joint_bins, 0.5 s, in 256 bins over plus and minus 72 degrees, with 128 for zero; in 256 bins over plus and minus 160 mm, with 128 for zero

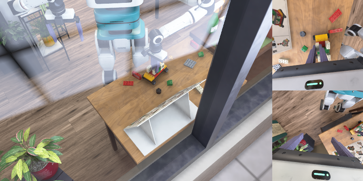R joints 98 50 -66 113 -72 115 -112, 377 -227 372, 0 0 -100, 0 100 0, 128. L joints 89 54 -109 121 -101 73 29, 368 222 100, 0 0 -100, -65 -76 0, 15. Torso joints 394. Base. Camera 1340 163 1215, -59 -4 -81, 0 100 -5

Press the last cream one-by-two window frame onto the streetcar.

128 128 128 128 128 128 128 255 125 128 126 127 124 125 128 15 128 128 128 128
